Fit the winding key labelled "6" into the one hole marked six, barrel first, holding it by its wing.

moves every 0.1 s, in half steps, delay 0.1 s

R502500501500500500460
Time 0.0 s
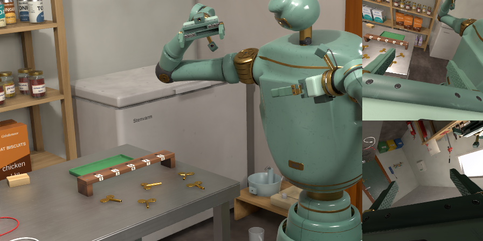C516 R512567695496522403598482492110e483606790 L566590632436525573575501566110e640637601

R490504501501498498460
R474510500502496497460 L502498501
R461524491503494495500
R453542476507490493460
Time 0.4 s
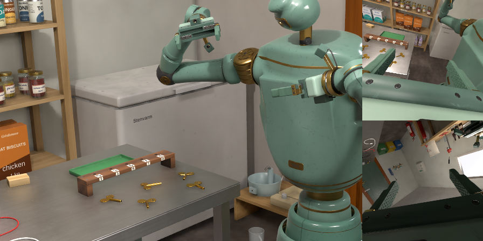C516 R508569695499523403598480494092e484608791 L566590632436525573575501566110e640637601

R459558461510484492487
R467572449512480493500 L500500500
R479576445514474497500
R488574446516470501500
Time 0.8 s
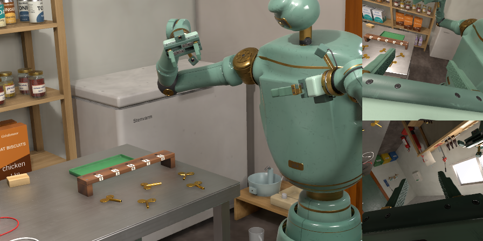C516 R500583686513531406597475505064e484617788 L566590632436525573575501566110e640637601

R494572448516466505500
R499572451512464511500
R500572452510466514500
R500572452509468516500
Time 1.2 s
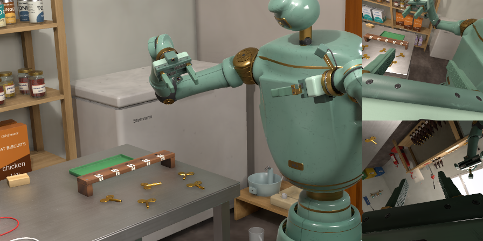C516 R499599674535541416593478529064e482622778 L566590632436525573575501566110e640637601

R500576452508468517500
R502578453506470521500
R503580452505474522500
R504584450505478522500
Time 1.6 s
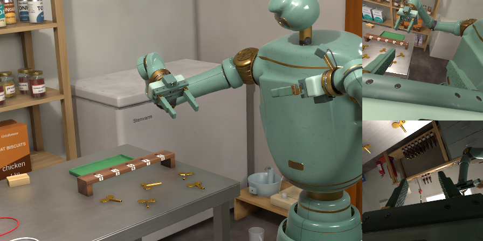C516 R499616664548551428586489550064e481625766 L566590632436525573575501566110e640637601

R504590450502484518500
R504596450500494514500
R507590457498500511500
R508578467e521542483
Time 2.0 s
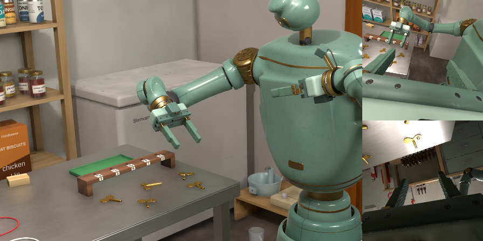C516 R501637653549557434581498558064e482629757 L566590632436525573575501566110e640637601

R504562479
R503544488
R503526495
hold
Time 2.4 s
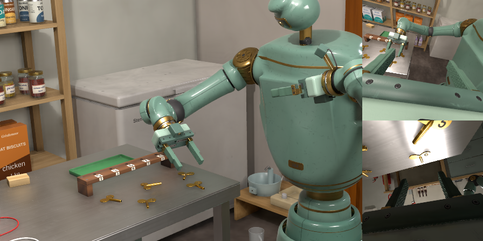C516 R502649648548557433582500558064e486636754 L566590632436525573575501566110e640637601

hold
R500498500
hold
R503500499
R504504498
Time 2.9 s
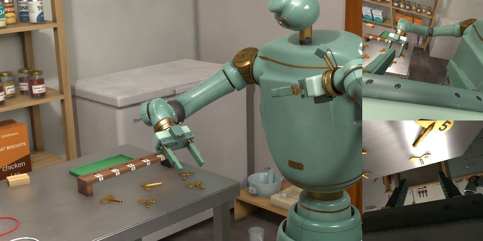C516 R502650648547557433582500558064e486637754 L566590632436525573575501566110e640637601

R505508496
R505510496
R505510496
R504508498
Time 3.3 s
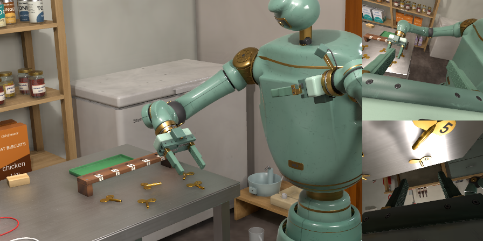C516 R503652647547557433582500558064e487638753 L566590632436525573575501566110e640637601

R504508498
R504510498
R504510498
R504508498
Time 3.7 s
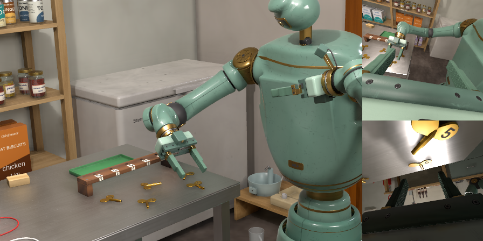C516 R504654646547557433582500558064e488639753 L566590632436525573575501566110e640637601

R501508498
R501508498
R503508499
R503508499
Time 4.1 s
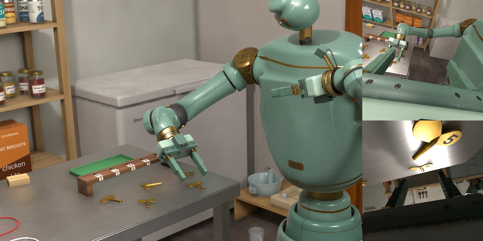C516 R504656646547557433582500558064e488640753 L566590632436525573575501566110e640637601

R503508499
R503510499500502500500
R503510499
R500508500
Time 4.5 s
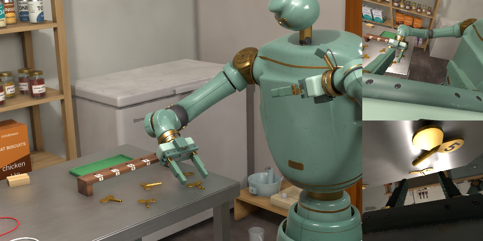C516 R505658646547557433582500557064e489641753 L566590632436525573575501566110e640637601

R500508500
R500508500
R500506500
R502506501
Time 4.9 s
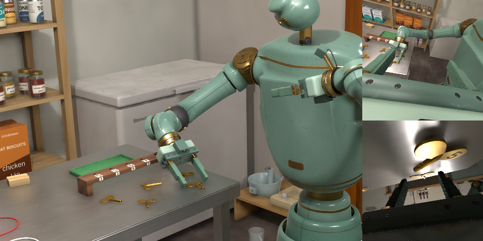C516 R504660645547557433582500557064e489641753 L566590632436525573575501566110e640637601

R502506501
R502498501
hold
hold
R499500502
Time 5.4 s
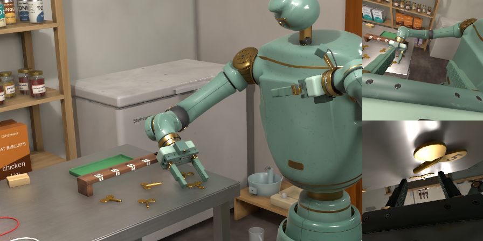C516 R505661645547557433582500557064e489642753 L566590632436525573575501566110e640637601

hold
hold
R500498500500500500471
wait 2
R502500501
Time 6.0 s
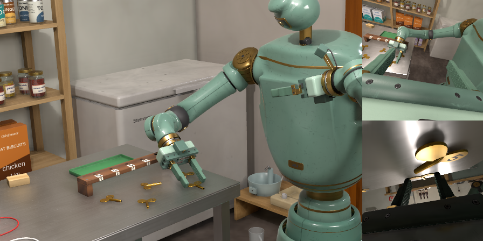C516 R504661645547557433582500557048e489642753 L566590632436525573575501566110e640637601

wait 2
R501496503
R499478502
R496456502499498504500
R489440505506492513500
